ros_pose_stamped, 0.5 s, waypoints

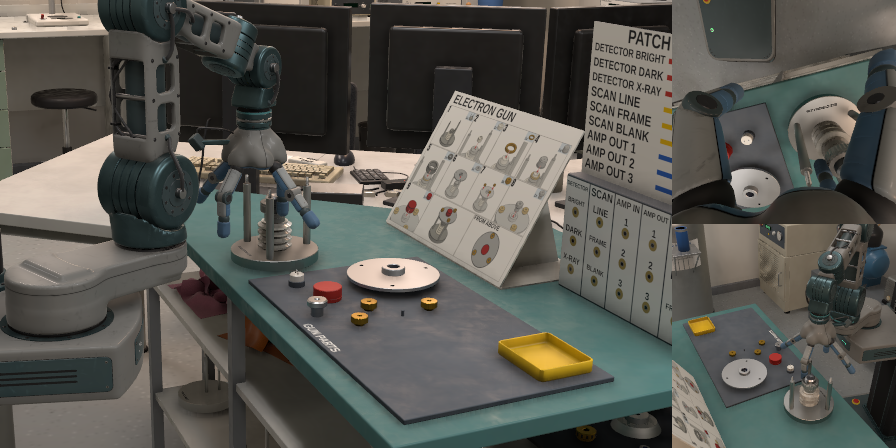R 366 300 106, 0 0 -100, 69 72 0, 140, tips 0 -80 157, 124 0 138, 0 79 157, -124 0 138. Base. Camera 217 -1446 625, 16 94 -29, 99 -16 2
pose: {position: {x: 0.3661, y: 0.2998, z: 0.1056}, orientation: {x: -0.373, y: -0.928, z: 0.001, w: 0.001}}
gripper: {position: 0.1396}
thumb: {thumb_x: 0.0000, thumb_y: -0.0795, thumb_z: 0.1573}
index: {index_x: 0.1237, index_y: 0.0000, index_z: 0.1381}
middle: {middle_x: 0.0000, middle_y: 0.0790, middle_z: 0.1574}
ring: {ring_x: -0.1239, ring_y: 0.0000, ring_z: 0.1383}
base: {forward: 0.0000, left: 0.0000, turn_left: 0.000}

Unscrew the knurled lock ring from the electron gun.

pose: {position: {x: 0.3772, y: 0.3086, z: 0.1054}, orientation: {x: -0.371, y: -0.929, z: 0.000, w: -0.001}}
gripper: {position: 0.1447}
thumb: {thumb_x: 0.0000, thumb_y: -0.0798, thumb_z: 0.1574}
index: {index_x: 0.1235, index_y: 0.0000, index_z: 0.1383}
middle: {middle_x: 0.0000, middle_y: 0.0841, middle_z: 0.1564}
ring: {ring_x: -0.1235, ring_y: 0.0000, ring_z: 0.1385}
